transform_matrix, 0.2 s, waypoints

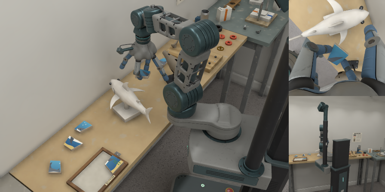R 418 -127 207, 0 -1 -100, -16 -99 0, 41, tips 0 -30 157, 101 0 155, 0 29 157, -104 0 153. Base. Camera 126 918 1058, 20 -71 -67, -97 -26 -1
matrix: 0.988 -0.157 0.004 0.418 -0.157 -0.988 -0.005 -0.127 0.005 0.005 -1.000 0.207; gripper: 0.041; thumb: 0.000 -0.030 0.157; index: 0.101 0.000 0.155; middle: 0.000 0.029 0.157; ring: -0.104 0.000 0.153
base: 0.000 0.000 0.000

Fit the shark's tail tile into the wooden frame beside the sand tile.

matrix: 0.980 -0.200 0.001 0.432 -0.200 -0.980 0.004 -0.073 0.000 -0.004 -1.000 0.230; gripper: 0.026; thumb: 0.000 -0.021 0.154; index: 0.098 0.000 0.155; middle: 0.000 0.014 0.151; ring: -0.103 0.000 0.154
